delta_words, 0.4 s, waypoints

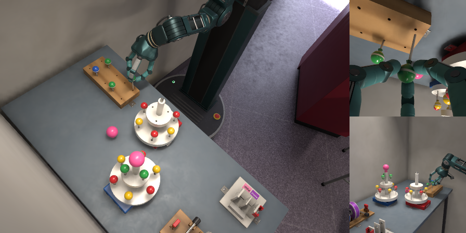R -33 792 582, -33 83 -45, 65 -14 -74, 21, tips 0 -20 152, 15 9 153, -17 10 152. Camera 913, 14 87 47, 99 -15 0

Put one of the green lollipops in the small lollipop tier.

R left 11 up 62 near 52 ccw 8 close 15t500507497i489493494m510493495
